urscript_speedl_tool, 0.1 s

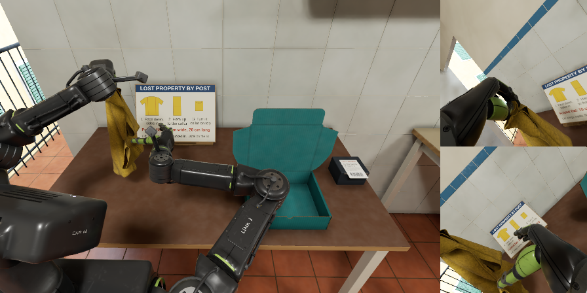R -249 459 695, -77 17 62, 63 1 78, 96, tips 15 -11 123, 21 105 125, 4 105 125, -12 105 122, -28 103 103. L -344 298 728, -23 77 60, 28 64 -72, 0, tips 9 -57 116, 23 -49 122, 3 -64 127, -13 -53 122, -27 -55 109. Base. Camera 1572, 0 60 80, 100 1 0

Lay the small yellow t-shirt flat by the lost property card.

speedl(in_tool([0.000, -0.018, 0.044, 0.00, 0.00, 0.00]), a=5) # right
rq_move(9) # right
set_thumb([0.000, 0.000, 0.000]) # right
set_index([0.000, -0.021, -0.001]) # right
set_middle([0.000, -0.053, 0.000]) # right
set_ring([0.000, -0.039, 0.001]) # right
set_little([0.001, -0.028, 0.017]) # right
speedl(in_tool([0.000, 0.000, 0.000, 0.00, 0.00, 0.00]), a=5) # left
rq_move(255) # left
set_thumb([0.000, 0.000, 0.000]) # left
set_index([0.000, 0.000, 0.000]) # left
set_middle([0.000, 0.000, 0.000]) # left
set_ring([0.000, 0.000, 0.000]) # left
set_little([0.000, 0.000, 0.000]) # left
set_base([0.000, 0.000, 0.00])
